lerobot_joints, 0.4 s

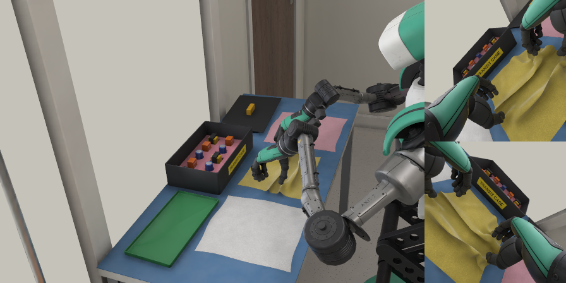R joints 50 42 -45 131 33 -91 48, 470 -94 39, 1 0 -100, 98 21 1, 38, tips 15 21 124, 21 73 126, 4 74 126, -12 75 122, -28 77 109. L joints 60 45 -55 129 37 -85 51, 480 82 38, 2 0 -100, -96 27 -2, 41, tips 15 -19 124, 21 -75 125, 4 -75 125, -12 -76 122, -28 -78 109. Torso joints 167. Base. Camera 112 1230 849, 38 -78 -49, -92 -39 -8
{"right_j1.pos": 50.4, "right_j2.pos": 42.1, "right_j3.pos": -45.1, "right_j4.pos": 131.2, "right_j5.pos": 33.1, "right_j6.pos": -91.4, "right_j7.pos": 48.2, "right_grip.pos": 39, "right_thumb_x.pos": 15.2, "right_thumb_y.pos": 20.9, "right_thumb_z.pos": 124.4, "right_index_x.pos": 20.9, "right_index_y.pos": 73.1, "right_index_z.pos": 125.6, "right_middle_x.pos": 4.1, "right_middle_y.pos": 73.9, "right_middle_z.pos": 125.7, "right_ring_x.pos": -12.5, "right_ring_y.pos": 75.1, "right_ring_z.pos": 121.8, "right_little_x.pos": -27.9, "right_little_y.pos": 77.2, "right_little_z.pos": 109.4, "left_j1.pos": 60.0, "left_j2.pos": 45.4, "left_j3.pos": -54.9, "left_j4.pos": 128.7, "left_j5.pos": 37.3, "left_j6.pos": -85.2, "left_j7.pos": 50.5, "left_grip.pos": 42, "left_thumb_x.pos": 14.7, "left_thumb_y.pos": -19.1, "left_thumb_z.pos": 124.1, "left_index_x.pos": 21.2, "left_index_y.pos": -74.6, "left_index_z.pos": 125.1, "left_middle_x.pos": 4.1, "left_middle_y.pos": -75.1, "left_middle_z.pos": 124.8, "left_ring_x.pos": -12.4, "left_ring_y.pos": -76.1, "left_ring_z.pos": 121.7, "left_little_x.pos": -27.8, "left_little_y.pos": -77.9, "left_little_z.pos": 109.3, "t1.pos": 167.0, "forward.pos": 0.0, "left.pos": 0.0, "turn_left.pos": 0.0}

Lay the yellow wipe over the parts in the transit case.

{"right_j1.pos": 49.8, "right_j2.pos": 42.2, "right_j3.pos": -45.5, "right_j4.pos": 130.9, "right_j5.pos": 32.5, "right_j6.pos": -90.7, "right_j7.pos": 48.2, "right_grip.pos": 41, "right_thumb_x.pos": 15.3, "right_thumb_y.pos": 18.9, "right_thumb_z.pos": 124.8, "right_index_x.pos": 20.9, "right_index_y.pos": 74.1, "right_index_z.pos": 125.8, "right_middle_x.pos": 4.1, "right_middle_y.pos": 74.0, "right_middle_z.pos": 125.9, "right_ring_x.pos": -12.5, "right_ring_y.pos": 74.9, "right_ring_z.pos": 121.7, "right_little_x.pos": -27.8, "right_little_y.pos": 76.7, "right_little_z.pos": 109.4, "left_j1.pos": 59.3, "left_j2.pos": 45.7, "left_j3.pos": -55.0, "left_j4.pos": 128.6, "left_j5.pos": 36.8, "left_j6.pos": -84.2, "left_j7.pos": 50.6, "left_grip.pos": 44, "left_thumb_x.pos": 14.3, "left_thumb_y.pos": -18.5, "left_thumb_z.pos": 124.3, "left_index_x.pos": 21.1, "left_index_y.pos": -75.5, "left_index_z.pos": 125.2, "left_middle_x.pos": 4.1, "left_middle_y.pos": -75.6, "left_middle_z.pos": 124.9, "left_ring_x.pos": -12.4, "left_ring_y.pos": -75.9, "left_ring_z.pos": 121.7, "left_little_x.pos": -27.7, "left_little_y.pos": -77.6, "left_little_z.pos": 109.3, "t1.pos": 167.0, "forward.pos": 0.1, "left.pos": 0.0, "turn_left.pos": 0.0}
